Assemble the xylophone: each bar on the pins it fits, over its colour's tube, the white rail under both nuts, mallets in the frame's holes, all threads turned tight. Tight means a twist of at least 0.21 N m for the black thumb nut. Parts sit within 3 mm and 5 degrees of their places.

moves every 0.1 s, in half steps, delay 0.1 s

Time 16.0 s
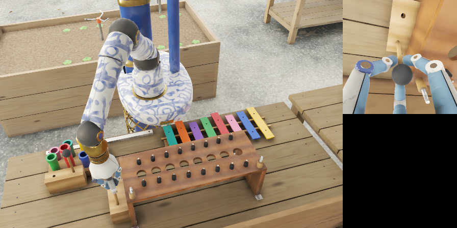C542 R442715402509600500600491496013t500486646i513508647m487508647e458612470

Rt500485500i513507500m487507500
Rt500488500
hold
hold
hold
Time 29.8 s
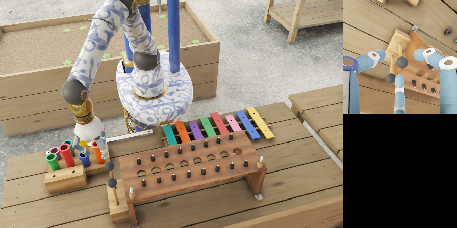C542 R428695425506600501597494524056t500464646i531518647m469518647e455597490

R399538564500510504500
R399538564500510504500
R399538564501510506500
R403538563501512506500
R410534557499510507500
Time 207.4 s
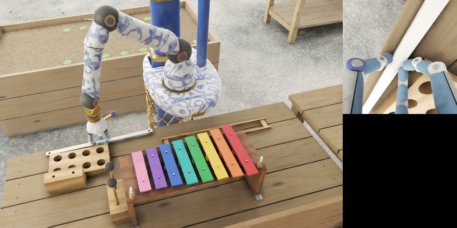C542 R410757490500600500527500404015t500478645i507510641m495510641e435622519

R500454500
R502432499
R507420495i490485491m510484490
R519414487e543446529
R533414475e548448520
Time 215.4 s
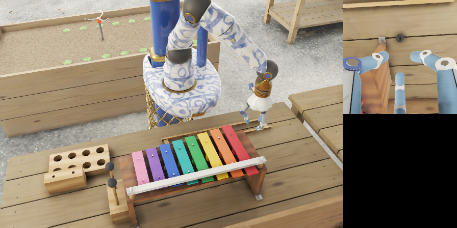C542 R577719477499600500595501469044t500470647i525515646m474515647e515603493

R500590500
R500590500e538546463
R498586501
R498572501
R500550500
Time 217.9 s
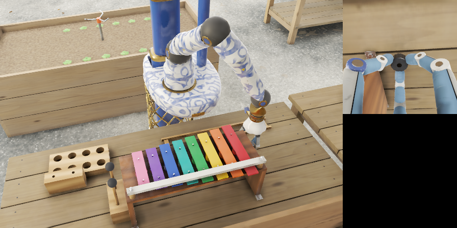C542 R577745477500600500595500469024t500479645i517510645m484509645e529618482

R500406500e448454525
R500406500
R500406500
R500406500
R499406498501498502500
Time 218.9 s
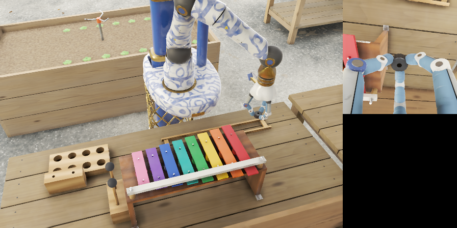C542 R576698470500600500600500492024t500479645i517510645m484509645e508599497

R493484420500424500500
R493492420500424500500
R493494420500424500500
R492494423498422501500
R492496423497422499500
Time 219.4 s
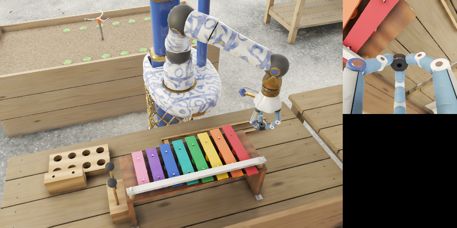C542 R574695449500600501582500557024t500479645i517510645m484509645e503608484

R494496422497424499500
R494496422498424501500e498552457
R493500424498426501500
R493510431500432500500
R494524452500452500500
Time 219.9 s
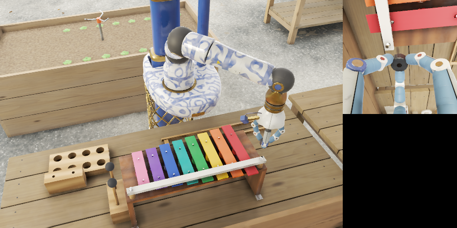C542 R572694429500600501528500596024t500479645i517510645m484509645e502621472

R498534475497474499500
R500524491497490499500
R499510498
hold
R501500502498500501500
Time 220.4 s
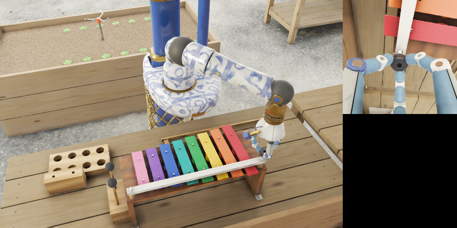C542 R571700424500600500510500599024t500479645i517510645m484509645e503628469

hold
hold
R497502499
R496506500
R494508501
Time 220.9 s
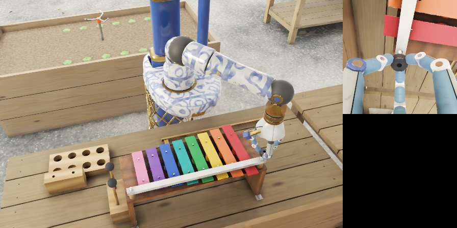C542 R571700424500600500510500599024t500479645i517510645m484509645e503627469

R494508501
R496508500
R497508499
R500508500
R500508500
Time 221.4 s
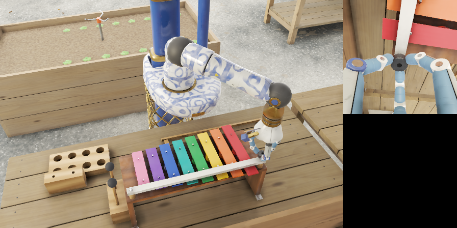C542 R570702424500600500510500599024t500479645i517510645m484509645e502628468

R500510500
R500512500
R500510500
R500508500
hold
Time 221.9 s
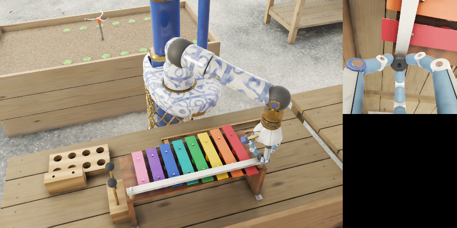C542 R570705424500600499510501599024t500479645i517510645m484509645e502629468

hold
R499504503502544499500
R499504503502590499500e508490508
R498504501500612500500m514491492
R498504501500614500500
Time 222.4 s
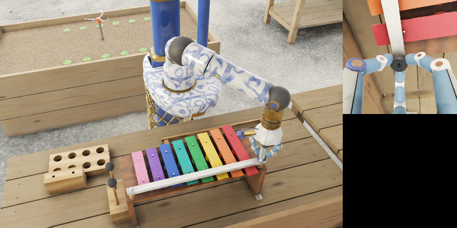C542 R570705424500600500549500587024t500479645i517509644m484509645e503628469

R499504503500614500500
R499504503502612499500e514484511
R499504503502612499500
R499502503502614499500
R499502503500614500500
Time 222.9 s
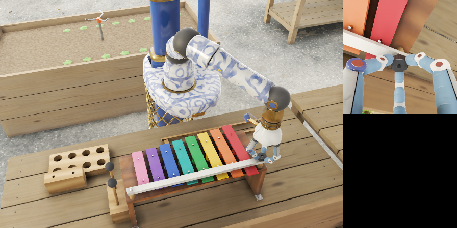C542 R570705424500600499600500506024t500479645i516510644m483509645e507622472

R499504503502614499500m516491491e516486512
R499504503502614499500
R499502503502614499500
R499502503500614500500
R500502504500612500500e518488512
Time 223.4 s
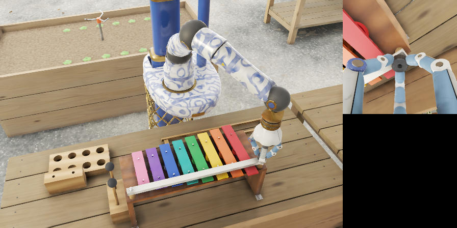C542 R570705424500600500557500418024t500480644i516510644m483510645e512618476

R500502504502612499500
R499502503502614499500
R499502503500614500500
R502502504500614500500
R502502504500614500500
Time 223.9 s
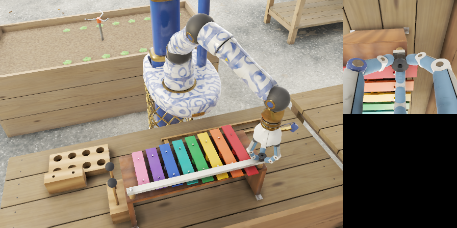C542 R570705424500600500461500408024t500480644i517510644m484510644e517615480

R501502502500614500500t500509496i484491492m515489492e518494512
R501502502500612500500
R501502502502612499500
R501502502500614500500
R501502502500608500500t500508497i488494494m511492494
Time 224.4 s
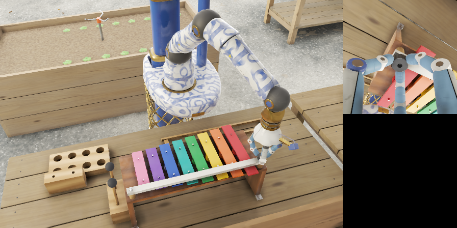C542 R570705424500600500401500484024t500480645i517510644m484510645e523613484

R501502502500578500500t500503499i496498498m504497498
R501502502500544500500t500499500i500501500m499500500
R501502502500518500500i501501500m499501500
R500502500t500498500i501501500m498501500
hold
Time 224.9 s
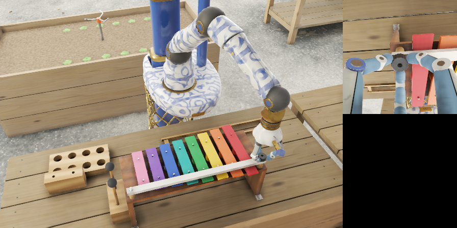C542 R570705424500600500405500532028t500478645i520511645m483511645e527612486

Ri500501500
R500500500500494500500m499500500
R500500500500456500500
R500500500500416500500
R500500500500396500500e476504485
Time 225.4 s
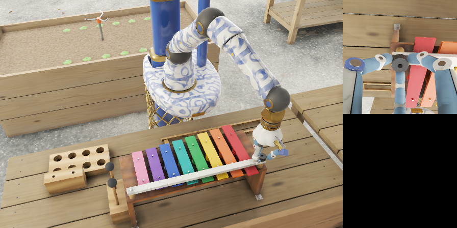C542 R570706424500600500401500512030t500477645i520512645m482511645e526612486

R500498500500392500500
R500498500500392500500
R501500502500392500500
R501500502500392500500
R500500500500392500500e475510483
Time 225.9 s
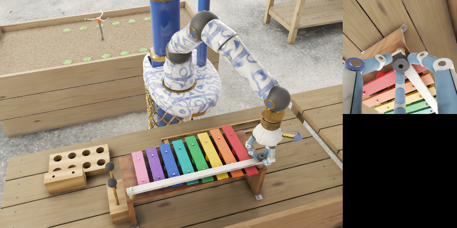C542 R570706424500600500434500425030t500477645i520512645m481511645e521613482

R500500500500392500500
R500500500500392500500i500499500
R500500500500392500500
R500500500500392500500
R500500500500392500500m502500500e477518482
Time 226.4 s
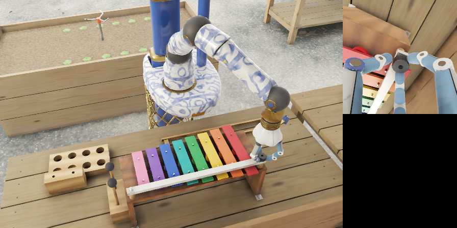C542 R570706424500600499526499403031t500477645i520512645m480511645e515616479

R500500500501392502500
R500500500501392502500m503501499
R501500502500392500500
R501500502500392500500
R501498502500392500500e480520480
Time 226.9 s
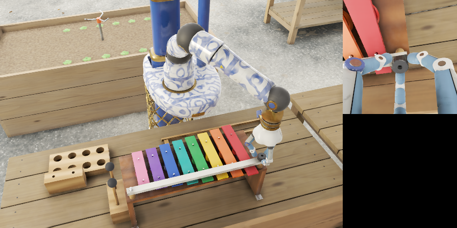C542 R570706424500600499595500468031t500477645i520511645m481512645e510620475

R500500500500392500500
R500500500500392500500m503499499
R501500502500392500500
R501500502501392502500
R500500500500392500500m502499499e486524484
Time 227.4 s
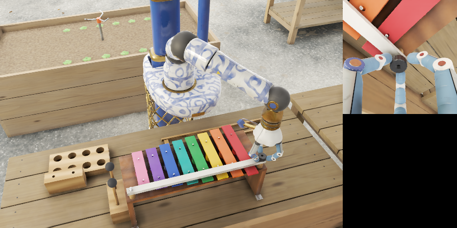C542 R570706424500600500579500561030t500476645i520511645m482512645e505624471

R500500500500392500500
R500498500500392500500
R500498500500392500500t500502499m500499500
R500500500500392500500t500501499e487524486
R498500501500398500500t500497501i501501501m498500502
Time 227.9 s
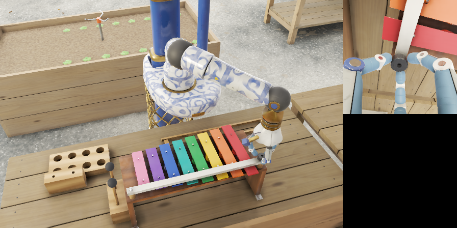C542 R570705424500600500494500600030t500476645i520511645m483511644e502630467

R500498500500434500500t500496502i499500502m499500503
R502496499500472500500m500499502
Ri497498501m503498501
R500500500i495497500m504497500
Rt500501500i499499500m502499500
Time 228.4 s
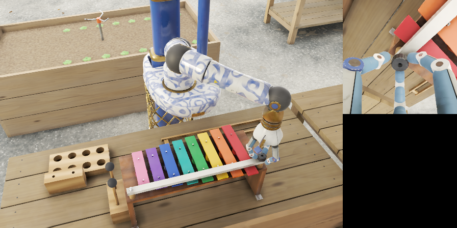C542 R570705424500600500455500589031t500473647i519511647m482510647e501633466

Rt500506498i492495496m507496496
R500500500t500512496i485492492m514492492
Rt500515494i480489489m519490489
R500498500500508500500
R500498500500544500500t500511495
R500498500498586501500i482490490e506486508
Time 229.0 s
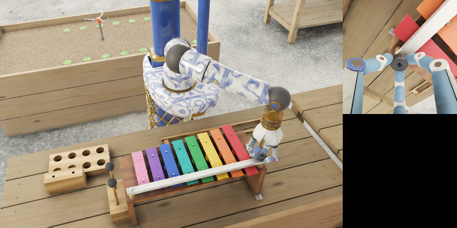C542 R570705424500600500457499590025t500478645i517510646m484509646e501633466

R500498500498606501500
R499498498500610500500
R497498499499610498500
R498498501500610500500
R498498501500610500500e512480512
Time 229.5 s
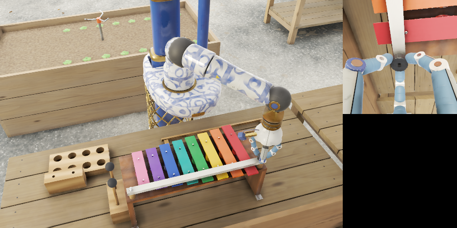C542 R570705424500600500542500591024t500478645i518509646m484509646e503628469

R498498501500612500500
R496498502500612500500i481493490m517490490
R496498502500610500500
R497498503500610500500e513484514
R497498503500610500500
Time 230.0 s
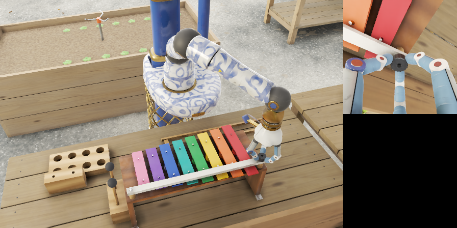C542 R570705424500600500599500513024t500478645i517509646m484509646e507622472

R497498503502610499500
R498498505502610499500
R500498504500612500500
R500498504500610500500e517486514
R500498504500610500500
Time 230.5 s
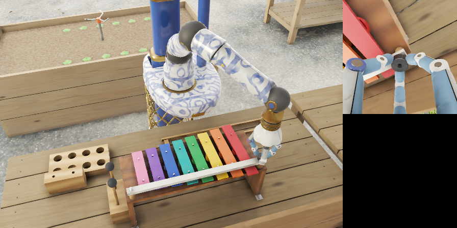C542 R570705423500600500564500423024t500479645i517510646m483509646e512618476

R500498504502610499500
R500498504502610499500
R502498504500610500500t500509496m519489489
R502498504500610500500
R502498504500610500500e516490512
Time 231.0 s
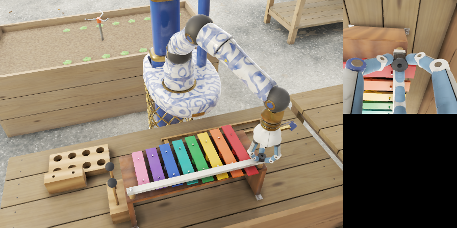C542 R570705424500600500471500404024t500479645i517510646m484510646e517615480

R502498504500610500500
R502498504500610500500
R502496504500610500500
R503496501500610500500
R503498501499612498500
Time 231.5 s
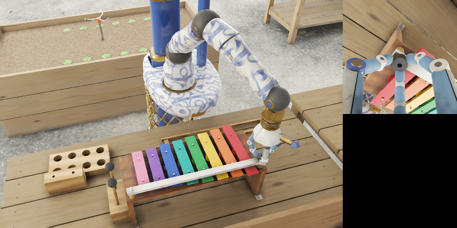C542 R570705424500600500404500473024t500479645i517510646m484509646e523613484

R503496501499606498500t500507497i485494493m514492493e516496512
R502496499500574500500t500502499i495498498m505497498
R500498500500532500500t500499500i501500500m499500500
R500498500500470500500t500499500i501501500m499500500
R500498500500418500500t500498500i501501500m499500500
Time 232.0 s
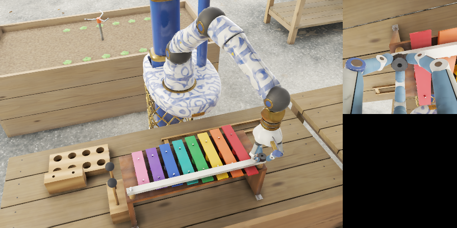C542 R570705424500600500410500544027t500478645i519510647m483510647e527612486

R500500500500390500500t500498500i501501499m499501499
R501500502500384500500t500498500i502500499m498502499
R500500500500386500500t500499500e475506483
R500500500500386500500t500501500m499501500
R500500500500386500500t500501500i502501500m497502500
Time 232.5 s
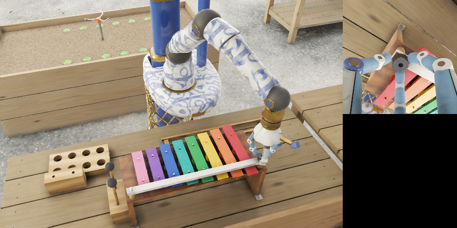C542 R570705424500600500409500458032t500475645i521512646m480512646e522613483

R500500500500386500500t500499501i502502501m497502501
R500500500500386500500t500497501m497502501e475512483
R500498500500384500500
R498498501500384500500t500498501i501500500
R500500500500386500500i501500500m499500500
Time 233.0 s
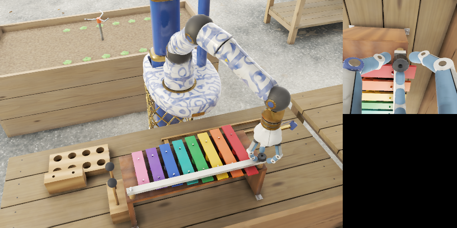C542 R570705424500600500491500400037t500474646i523514647m477514647e516615479

R500500500500386500500
R500500500500386500500e477518482
R501500502501386502500
R500500500500386500500
R500500500500386500500
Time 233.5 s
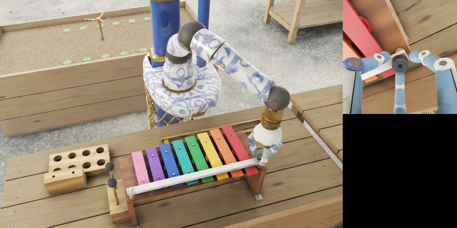C542 R570705424500600500581500441039t500473647i524514647m476514647e511619475

R500500500500386500500e479520481
R500500500500386500500
R500500500500384500500
R500500500500384500500
R500500500500386500500e485524485
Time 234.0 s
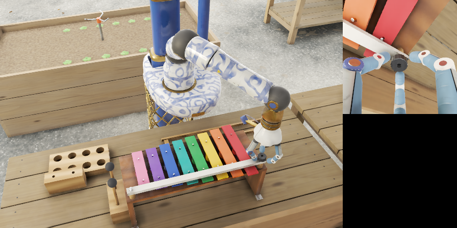C542 R570705424500600500591500540039t500473647i524514647m476514647e506624471

R500500500498386501500
R498500501498386501500
R499498503500386500500e487522486
R500500500501386502500
R500500500500386500500
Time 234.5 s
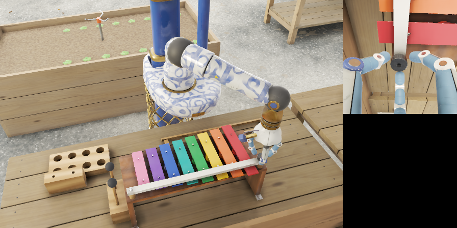C542 R570705424500600500512500599039t500473647i524514647m476514647e502629468

R500500500500392500500t500503500i497499500m503498500e488524488
R498500501500430500500t500509500i493496500m507496500
R500502500500472500500t500502499i497498499m503498499
Rt500507497i491494496m509495496
R500500500t500512494i486492492m514492492
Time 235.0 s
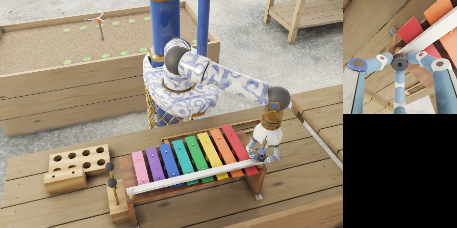C542 R570705424500600500443500582029t500477647i520511647m481511647e500634465

Rt500511496i488493494m512493494
Rm510494496
R501498502500506500500
R501498502500544500500
R500498500500584500500i489493495m510494495
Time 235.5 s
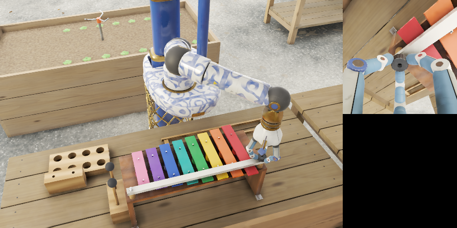C542 R570706424500600500444500583025t500479646i518510645m484510645e500634465

R500498500500606500500i488494494e509482509
R500498500500610500500t500511495i485493493m512492493
R498500501500610500500t500513494i484492492m513490492
R498498501500610500500i483492492m514490492
R498498501500612500500e512480512
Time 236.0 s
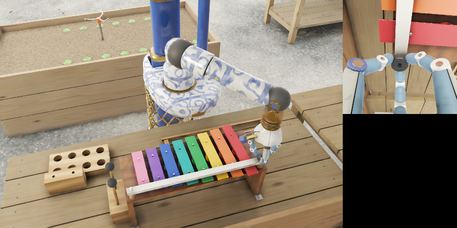C542 R570706424500600500528500596024t500479646i518509645m484510645e502629468

R499498503500612500500
R499498503500610500500
R499498503500610500500
R499498503500610500500e515484513
R499498503500610500500
